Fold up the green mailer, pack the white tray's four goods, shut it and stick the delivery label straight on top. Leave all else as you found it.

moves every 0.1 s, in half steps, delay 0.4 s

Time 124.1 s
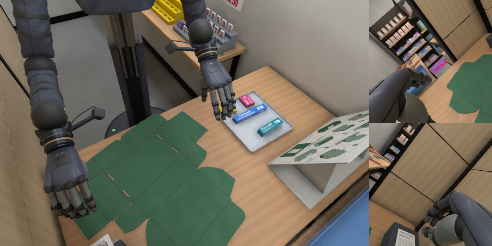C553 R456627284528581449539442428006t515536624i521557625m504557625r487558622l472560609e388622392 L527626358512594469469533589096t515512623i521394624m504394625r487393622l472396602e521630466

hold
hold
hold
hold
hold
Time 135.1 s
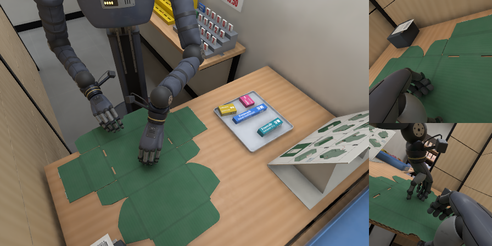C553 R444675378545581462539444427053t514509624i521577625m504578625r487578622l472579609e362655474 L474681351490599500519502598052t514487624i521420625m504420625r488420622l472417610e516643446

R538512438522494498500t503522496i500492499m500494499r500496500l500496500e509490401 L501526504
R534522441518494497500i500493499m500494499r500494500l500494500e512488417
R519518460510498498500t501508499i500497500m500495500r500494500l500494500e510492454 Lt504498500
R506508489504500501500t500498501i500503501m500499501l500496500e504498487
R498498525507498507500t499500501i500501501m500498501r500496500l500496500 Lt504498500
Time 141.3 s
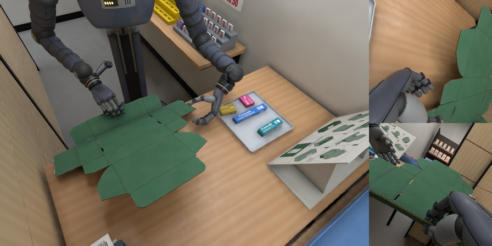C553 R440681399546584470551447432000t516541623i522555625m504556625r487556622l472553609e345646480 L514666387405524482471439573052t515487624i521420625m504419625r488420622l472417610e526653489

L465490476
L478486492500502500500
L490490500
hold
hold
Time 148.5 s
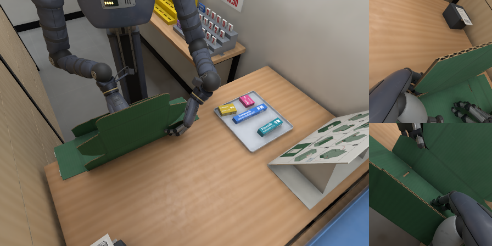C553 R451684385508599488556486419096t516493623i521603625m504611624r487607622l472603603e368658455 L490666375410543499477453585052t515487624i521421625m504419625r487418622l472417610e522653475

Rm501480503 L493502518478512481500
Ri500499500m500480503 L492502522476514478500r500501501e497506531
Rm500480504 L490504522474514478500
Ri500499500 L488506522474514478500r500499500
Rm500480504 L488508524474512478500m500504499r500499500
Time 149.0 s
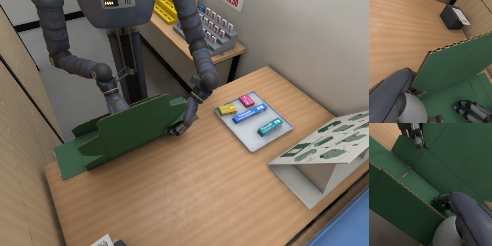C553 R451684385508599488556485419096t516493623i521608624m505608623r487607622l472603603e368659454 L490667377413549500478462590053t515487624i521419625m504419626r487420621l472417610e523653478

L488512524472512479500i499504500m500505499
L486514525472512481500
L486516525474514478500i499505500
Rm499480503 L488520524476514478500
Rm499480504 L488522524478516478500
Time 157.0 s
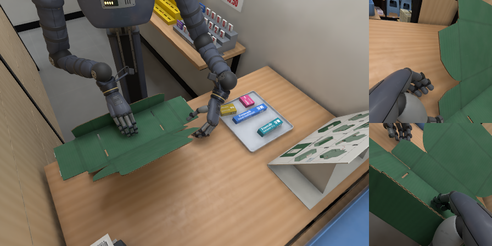C553 R451683385508599488557485419096t516493623i521606624m504606625r487607622l472603603e368659454 L517675374422561485473488595052t515487624i521420626m504420625r487419622l472417610e529651480

Rt499500500 L451488531520498523500t500502500i500499500l497498500
L449484535525496528500
L451484519525494528500t500502500m500499500r500499500l498499499
L456488490527496528500t501503500l499500500
L460494470525496526500t501500500r500502500l500503500
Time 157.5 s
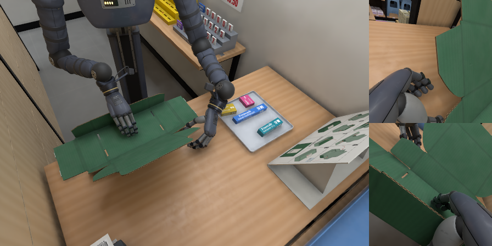C553 R451683385508599488557485419096t516492623i521606624m504606625r487607622l472603603e368659454 L511676367421559485472485595053t515487624i521418626m504418625r487418622l475415609e526652475

L454500482515496518500t502493500i500503500m500502500
L446504506504494509500t502485499i500507500m500504500r500506500l501506500
Rt501500500 L446506516492490503500t502477496i500512498m500507499
L455508512486488499500t502476495i500513498m500508499r500506500l500506500
L465508506481488495500t501485496i500512498e472514546
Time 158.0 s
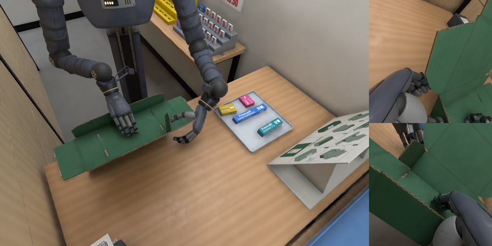C553 R451683385508599488556485419096t515493623i521606624m504606625r487607622l472603603e368659454 L497671369408538493475455586055t514488624i521418626m504418625r487419622l472417609e521653472

L472506503481488495500t501490497i499514497m500508499r500507500l500507500e487508541
L480506500483492497500t501493498i499514497m500507499r500507500l500507500e491506530
L483506495486494499500t501492498m500507499r500506500l500506500e487504517
L484504493488496500500t501491497i500509498m500506499r500505500l500505500e492502510
L484504493490498500500t501490497i500508498m500505499r500505499l500504500e501500508
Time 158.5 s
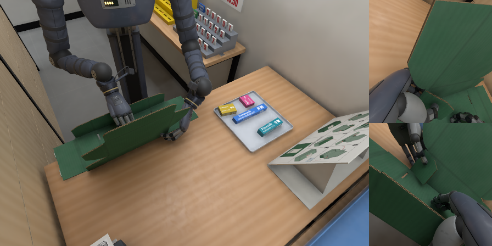C553 R451683385508599488556485419096t516492623i521606624m504606625r487607622l472603603e368659454 L485672372409537481467465588018t516462620i521431624m504427624r487426622l473424609e513657483

L486504490492500499500t502488496i500509498m500505499r501505498l500503500e508498501
Rt500501500 L486504488494502499500t503486496i500510498r501505499l500503500e509498494
L487504486496504501500m500504500r500503499l500503500
Rm502484503 L489502486496504501500t502489496l500503500
Rt499500500m503484503 L490502488t501493498i500506499r500501500l500503500
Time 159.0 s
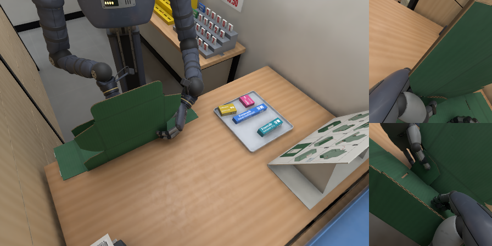C553 R451683385508599487556485419096t516492623i521606624m503606625r487607622l472603603e368659454 L482673371411535471462476589005t515459620i520440622m504436623r487434621l473434609e513658486

Lt501498500i500503500m501501500r500499500
Rm504485503 Lt500502501i501501500m500500501r500499501
Rm504485503 Lt500504501i501500500m500499501
Rm504485503 Lt501505501i500499500m500499500
Lt501505501i500498500m500499500
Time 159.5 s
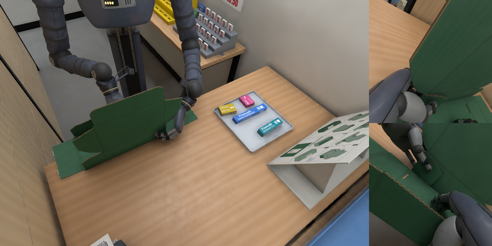C553 R451683385508599487556485418096t516493623i521606624m502605625r487607622l472603603e368659455 L481673369410534471463479591004t515459621i520440624m504438624r488437621l473438609e514657485

Rm504486503 Lt501502501i500500501
L502504498
L502504500502500500500t500498500i500501500
Rm504486503 L505502503502498500500t500499499i500500499r500499500l500499500
Rt501500500 L505502505504498497500t499501499i500499499m500498500r500497500l500497500
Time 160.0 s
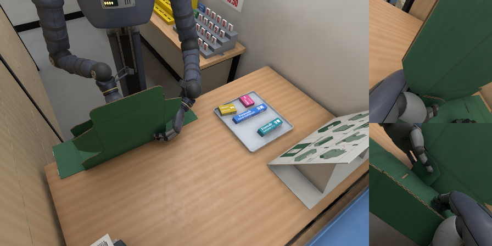C553 R450683385508599487556485418096t515493623i521606624m503605625r487607622l472603603e368659455 L480673369410533472464479591013t515465623i521437625m504436624r488436622l473438609e513658484

Rm504487503 L507502507t499503499i500498499m500497499r500496500l500497500
L509502506502498500500t500505500i500496500m500496500r500496500l500497500
L511502506502498500500t500513501i500490500m500491500r500492500l500488500
L513502506504498497500t501514501i499490500m500490500r500494500l500487500
L513500506i499492500m500494500l500491499
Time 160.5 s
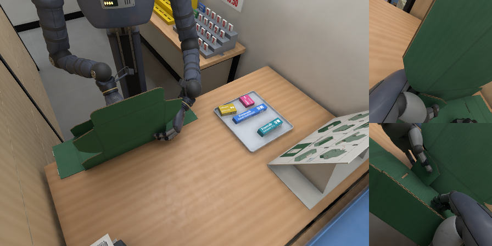C553 R450683385508599487555485418096t516493623i521606624m504605625r487607622l472603603e369659455 L480673370411535472463479590018t515467623i521435625m504433625r487433622l473436609e514658486

Rm504487503 L516496501502498500500t500511500i499487499m500491500r500491500l500490499
Rt499500500 L522494496502498500500i500488499m500494500r500491500l500494500
Rm504488503 L529492493504498497500i500495500
L533490490504498497500i501503501l499498500
L535488492
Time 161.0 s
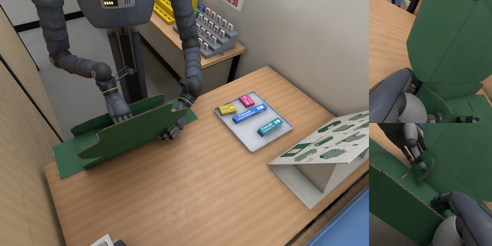C553 R450683385508599487555485418096t516493623i521606624m504606625r487607622l472603603e369659455 L483673372412537471461478589045t515482624i521421625m504423625r487425622l473422609e515657488

L532492498502498498500t500505500i500499500m500495500r500495500l500494500
L528500509499498494500t500507500i500494500m500493500r500492500l500493499
L524510520494500491500
L522520531492502487500l500498499
Rm503488503 L519524539492504487500t500503500i500498500m500497500r500497500l500498499
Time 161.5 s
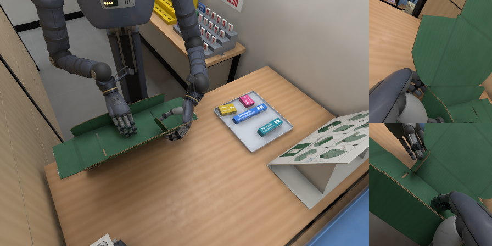C553 R450683385508599487555485418096t515492623i521606624m504606625r487607622l472603603e368659455 L490670371413539470459476588058t515490624i521415625m504417625r487416622l472415609e519656487

L516520546490504488500t500506500i500495500m500495500r500495500l500495498
Rm503489503 L515514550490504488500
Rt500501501 L513504561487506486500
Rm504489503 L509496572486510488500
L501490577486510488500
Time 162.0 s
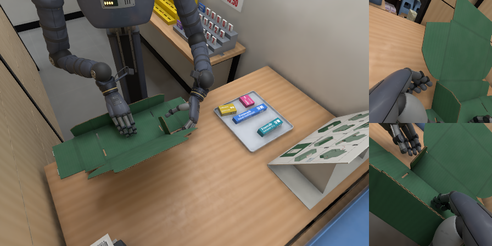C553 R450683385508599487555485418096t515492623i521606624m504606625r487607622l472603603e368659455 L497672378417545469458485590072t515497624i521409625m504409625r487408622l473407608e522655495

L489488575486510488500t500504500i500496500m500496500r500496500l500498499
Rt501500500 L469488568485512486500m500495500l500497499
L458490558485512484500
L458490538485510484500t501504500i500497500m500495501r500495500l500497498
L460490515485510484500i500496500
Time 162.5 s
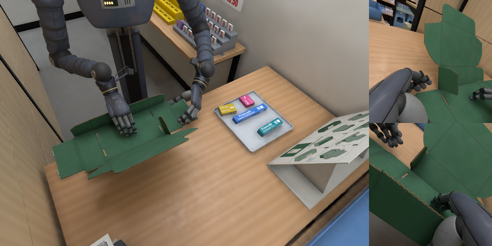C553 R450683385508599487555485418096t515493624i521606624m504606625r487607622l472603603e368659455 L499672399421552467464504593082t515502624i521404625m504405625r487404622l472403606e527647519

L454492482485510486500l499496498e474518488
Rm504489502 L456492457483508487500t500503499i500497499m500497500r500497499l499495497e467532465
Rt499500499 L484488442483504487500t500503499m500497499l499495497e490528453
L515484436483500487500r500498500e509520448
Rm503489503 L520486429482498489500e508520444
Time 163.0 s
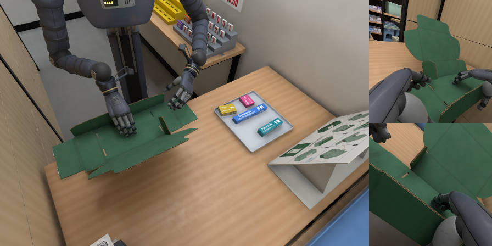C553 R450683385508599487555485418096t516493624i521606624m504606625r487607622l472603603e368659455 L488669410427559467475523594096t515509624i521397625m504397626r487396622l473401605e523645527

Rt500499500 L507490426482496493500e494522442
Rt500496500 L481496428485494495500e466528445
Rt500496501i500499501m503481504 L454502437489494494500t499492503e441532452
Rt500497500m503479504 L435504453t498489504e430530460
Rm503477504 L427504466498500498500t496485505e428524470
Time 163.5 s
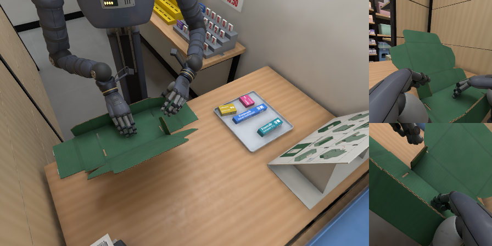C553 R450684385508599487555485418096t515493623i521606624m504611624r487607622l472603603e369659455 L486665394433561458481541589096t516518621i521396625m503394625r487393622l473399604e522652513

Rt500499500i500497501m502475503 L425504489t495482506e436514493
Rm502476502 L432504508t496485504
Rm501476502 L459502511
Rm501476502 L494502501500502502500
Rm501475503 L535506480507514503500t498497501
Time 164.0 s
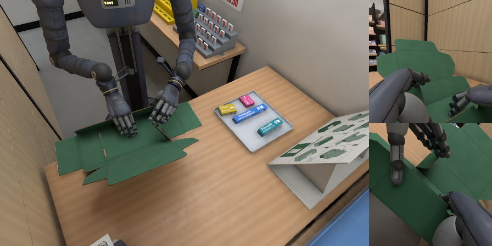C553 R451684385508599488556485418096t515488623i521607624m505612625r487607622l472603603e369659454 L474665383436561454481546587096t517518621i521396625m504394625r487393622l473399604e508658504

Rm500475503 L568508470514524501500t498498500
Rm500475503 L589504488516528501500t496499500
Ri499500500 L593502520516526501500
Ri500501500 L584500548514520501500t495501499l499498499e587458521
L572498564513516502500t495501499l499497498e561462544
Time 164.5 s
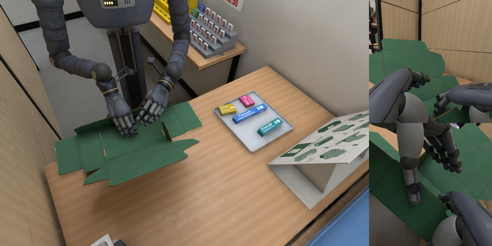C553 R451684385508599488556485418096t515487623i521605624m506609624r487607622l472603603e369659454 L466665383433561457484545588096t516507624i521396625m504394625r487394622l473399604e507658502

Rm500482503 L564498572511514502500t495502498
Rm500483503 L564500574506510501500
Rm500484503 L569502571498502502500t498501499
L575506566490492502500t502502500
Rm501485503 L578510563484484501500t503503500
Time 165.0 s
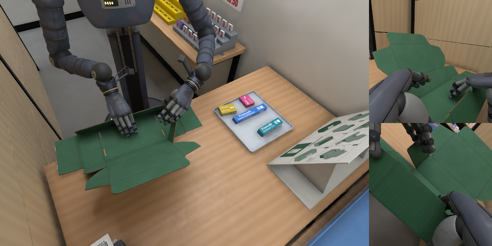C553 R451683385508599487556485419096t515487623i521606624m505603625r487607622l472603603e369659454 L489665394426564482504531595096t514509624i521396625m504394625r487394622l473398603e537646505

Rm501486503 L571512556484484501500
L542510533490490500500t502501500
Rm501486503
Rm501486503
Rt500501500m501487503
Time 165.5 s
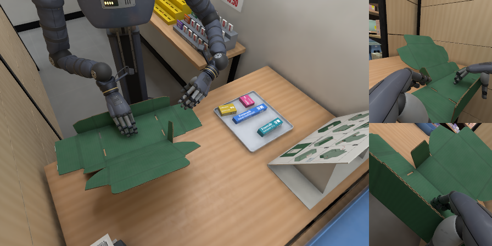C553 R451683385508599487556485419096t515487623i521605624m504603626r487607622l472603603e368659454 L509667413426562473498538593096t514512623i521396625m504394625r487394622l473399604e534640526

hold
Rm501488503
Rm500489503 L503500495
hold
hold
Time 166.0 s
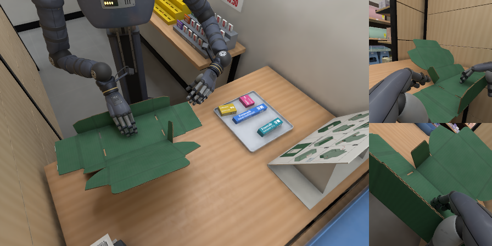C553 R451683385508599487556485419096t515488623i521605624m504604626r487607622l472603603e368659455 L512667415427561469496541591096t515512623i521396625m504394625r487394622l473399604e532640528

Rm501490502
Rt500499500
hold
Rm501491503
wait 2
Rt500501500m501491503
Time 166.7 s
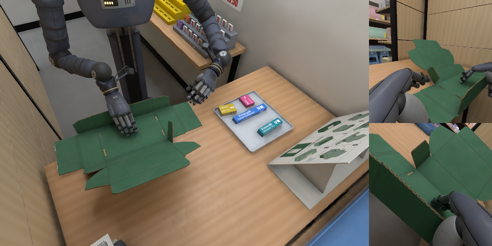C553 R451683385508599487556485419096t515488623i521605624m504605625r487607622l472603603e368659455 L512667415427561469496541591096t515512623i521396625m504394625r487394622l473398604e532640527

Rm501492503
hold
hold
hold
Rt500501500
Rm500493502
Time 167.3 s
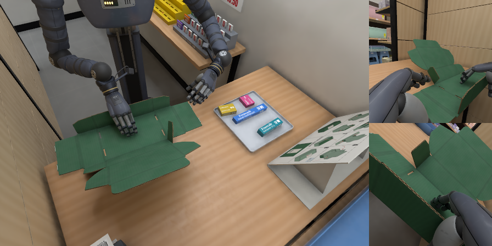C553 R451683385508599487556485419096t515488623i521605624m504605625r487607622l472603603e368659455 L512667415427561469496541591096t515512623i521396625m504394625r487394622l473398604e532640527

Rt500502500
Rt501503500
hold
Rt501502501
Rm501494503
hold
Rt500501500
hold
Rt500499500
hold
Rt500499500m501494503
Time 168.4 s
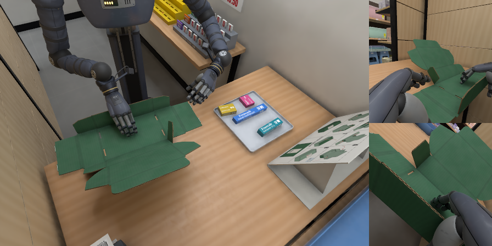C553 R450683386508599488556485419096t516493624i521605624m504606625r487607622l472603603e368659455 L512667415427561469496541591096t515512623i521396625m504394625r487394622l473398603e532640527

hold
hold
hold
hold
Rm501495503
hold
Rt499501500
hold
Rm500495502
hold
hold
hold
Rt501500500
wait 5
Rm501496503
hold
hold
Rm501496502
hold
hold
hold
hold
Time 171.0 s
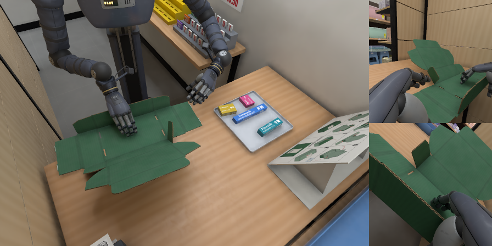C553 R450683386508599487556485419096t516493624i521605624m504606625r487607622l472603603e368659455 L512667415427561469496541591096t515512623i521396625m504394625r487394622l472397603e532640527

hold
hold
hold
hold
Rm501496502
hold
hold
hold
hold
hold
hold
Rm501496503
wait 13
Rt500500499
hold
hold
Rt499500501
Rm500496502
hold
Rt500501500
Rt500500499
Rt501499499
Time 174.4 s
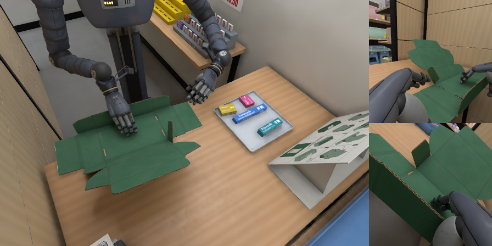C553 R450683386508599488556485418096t515492623i521605624m504606625r487607622l472603603e368659455 L512667415427561469496541591096t515512623i521396625m504394625r487394622l472397603e532640527

Rt501499500
Rt501500501
Rm501496503
Rt500501500
Rt500500499
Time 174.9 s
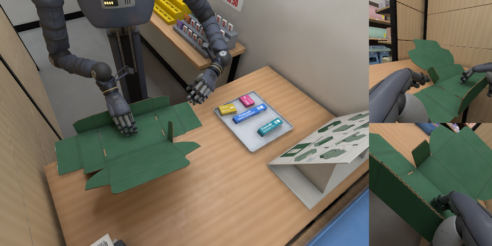C553 R450683386508599488556485419096t515492623i521605624m504606625r487607622l472603603e368659455 L512667415427561469496541591096t515512623i521396625m504394625r487394622l472397603e532640527

hold
hold
Rt500501501
Rt500501501
hold
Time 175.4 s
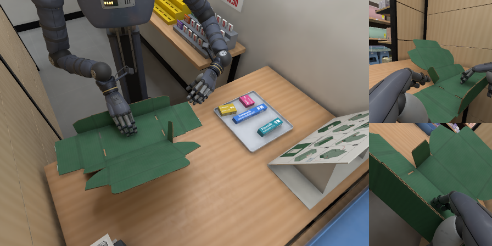C553 R450683386508599487556485419096t516493623i521605624m504606625r487607622l472603603e368659455 L512667415427561469496541591096t515512623i521396625m504394625r487394622l472397603e532640527

Rm501496502
Rt500500499
Rt500499499
hold
Rt500500501
Rt500500501
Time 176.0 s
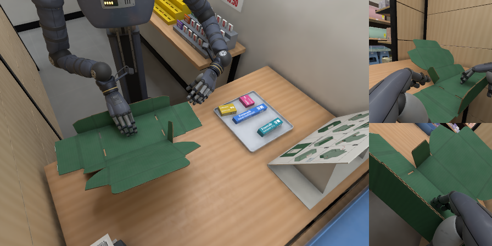C553 R450683386508599487556485419096t516493624i521605624m504607625r487607622l472603603e368659455 L512667415427561469496541591096t515512623i521396625m504394625r487394622l472397603e532640527

Rt500501500
hold
Rt500500499
hold
Rt500499500
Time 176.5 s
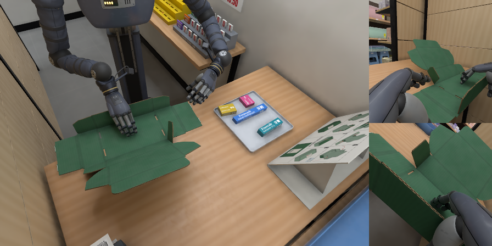C553 R450683386508599488556485419096t516492624i521605624m504606625r487607622l472603603e368659455 L512667415427561469496541591096t515512623i521396625m504394625r487394622l472397603e532640527

hold
hold
hold
hold
hold
hold
hold
hold
hold
hold
Rm500496503
hold
hold
hold
hold
hold
hold
Rm501496502
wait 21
L471502477496500501500
L444502459492498501500
L433502455492496499500
L433502457492494499500
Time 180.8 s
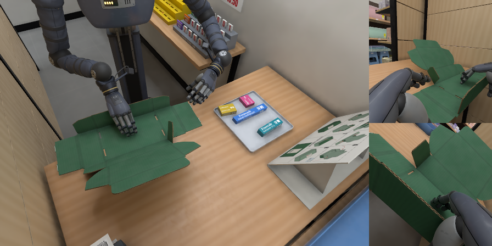C553 R450683386508599488556485419096t516492623i521605624m504606625r487607622l472603603e368659455 L512667415427561469496541591096t515512623i521396625m504394625r487394622l472397603e532640527

L432504459492486499500
L436504461492480499500
L470500457493482497500
L505498448495488495500
Rt501500500 L517498446497490494500
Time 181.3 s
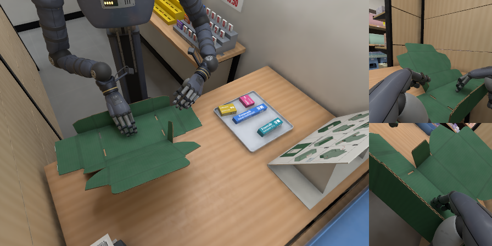C553 R450683386508599488556485419096t516492623i521605624m504606625r487607622l472603603e368659455 L497667406429559462492547588096t515512623i521396625m504394625r487394622l472397603e526646523

Rt500498500 L509496448497492496500
Rt500497500 L496492446496494499500t498498501
L486492446498496498500
Rt500498499 L490496465
Rt500500499 L498500486500498500500t500496501
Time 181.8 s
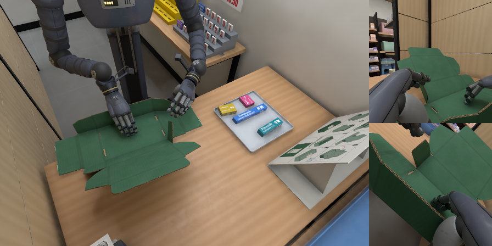C553 R450683386508599488556485419096t516492623i521605624m504607625r487607622l472603603e368659455 L492666392437559449482553583096t516514622i521396625m504394625r487394622l472397603e520652514

hold
Rt499500501
hold
Rm501495503
Rt500500499 L503504493t501498500
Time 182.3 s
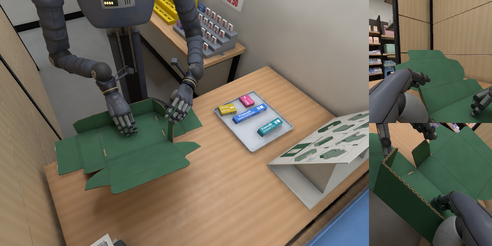C553 R450683386508599488556485419096t516489622i521605624m504607625r487607622l472603603e368659455 L490664385439558447481554582096t514512623i521396625m504394625r487394622l472397603e518654508

L503506493
hold
Rt501499500 Lt501497500
Rt500500501 L501502496
hold
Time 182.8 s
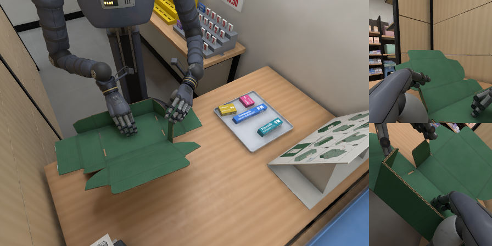C553 R450683386508599487556485419096t515489623i521605624m504607625r487607622l472603603e368659455 L490664385439558447481554582096t515512622i521396625m504394625r487394622l472397603e518654508

Lt501498501
hold
L491502485502504502500
Rt501500500 L472500468505512503500
Rm501494503 L457502461509518505500t501499500
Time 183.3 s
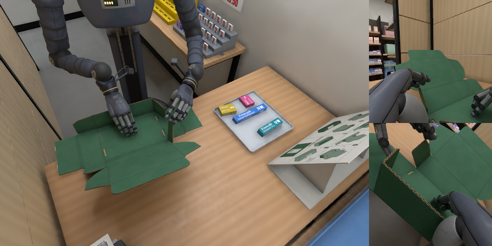C553 R450683386508599487556485419096t515488623i521605624m504607625r487607622l472603603e368659455 L490664385439558447481554582096t515509622i521396625m504394625r487394622l472397603e518654508

L449504462511518504500
L444504473511512502500
L441502488506506501500
L442504504
L446504518
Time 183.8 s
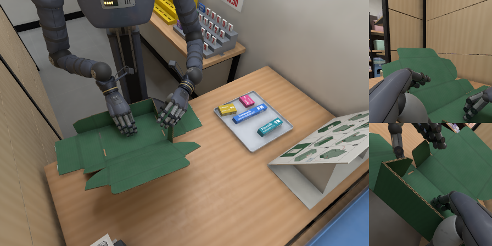C553 R450683386508599487556485419096t515488623i521605624m504607625r487607622l472603603e368659455 L481664379431559458489549586096t515509623i521396625m504394625r487394622l472397603e518656498

Rt500499500m500494502 L463504519
L483504509
L516504489502504500500e510498490
Rt500501500 L557502466504508499500
L584500469504506501500
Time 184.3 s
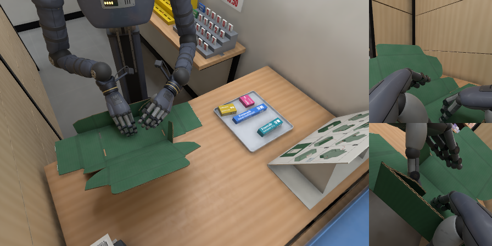C553 R450683386508599487556485419096t515488623i521605624m504607626r487607622l472603603e368659455 L467665381430560461492547588096t515508623i521396625m504394625r487394622l472397603e512658497

L595494495500502502500t500503500
L592492524502500498500t499504500
Rm501494503 L585496544509496492500t499504500
L581500555516494489500
L579504557520494486500e549464556
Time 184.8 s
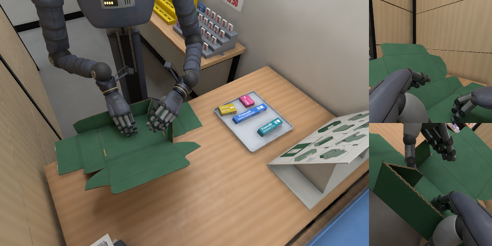C553 R451683385508599487556485419096t515487622i521605624m504606625r487607622l472603603e368659455 L479664378429561465495546589096t516508623i521396625m504394625r487394622l472397603e518656494

Rt500501501 L560506542516494489500
L527506517509498494500
hold
hold
hold
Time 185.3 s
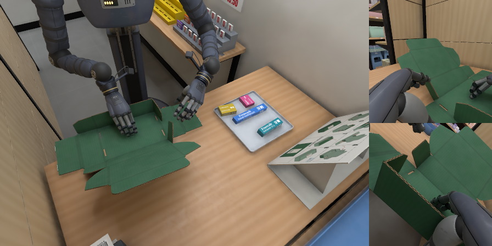C553 R450683386508599487556485419096t515488623i521605624m504607625r487607622l472603603e368658455 L503664393437571469494535593096t515512623i521396625m504394625r487394622l472397603e535646508

L512502486511494492500
L522500474523486482500
Rt500499500 L525498471526482477500
L524502473526482477500
Rt500499499 L519502478526484477500
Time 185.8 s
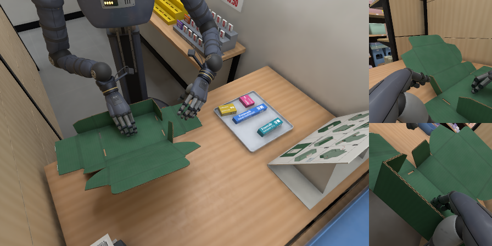C553 R450683386508599488556485419096t515489623i521605624m504607625r487607622l472603603e368659455 L504664393438573471495533594096t515512623i521396625m504394625r487394622l472397603e535646508

L515502481526484477500
Rm500493503 L514504485524482477500
L512506488524482477500
L508506488526484477500
L506508489526484477500
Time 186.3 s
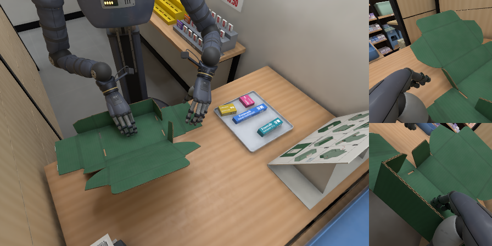C553 R450683386508599488556485419096t515488623i521605624m504607625r487607622l472603603e368659455 L511664388461591484483509598096t515512623i521396625m504394625r487394622l472397603e538647494

Rt500501501 L505510491526484477500
L503514493526484477500
Rt500502501 L501526496523486482500
L500544500516490487500
Rt500502501m501493503 L497562505509496492500
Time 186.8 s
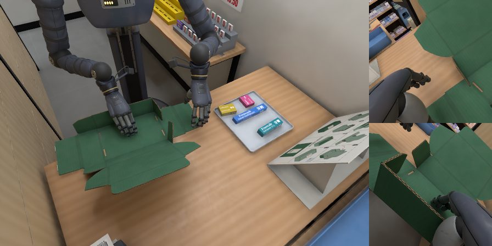C553 R451683386508599488556485419096t515487622i521605624m504606625r487607622l472603603e368659455 L514666387483599503467492594096t515512623i521396625m504394625r487394622l472397603e536647479

L495568509
L493546516
L489520520
L488508524500496500500m501500501
Rt500499500 L488508524502492502500
